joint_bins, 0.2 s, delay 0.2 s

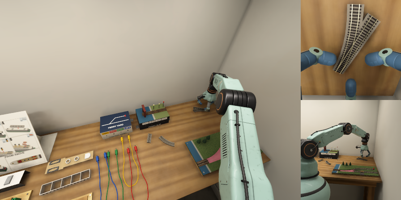R joints 30 61 44 4 68 -8, 583 -345 36, 1 0 -100, 92 -40 1, 47, tips 0 -32 133, 27 16 132, -27 16 132. Torso joints 285. Base. Camera 53 194 682, 72 -14 -68, -20 -98 0

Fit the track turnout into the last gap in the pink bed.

128 130 126 128 127 127 86 128 128 128 128 128 128 128 128 128 128 128 128 128
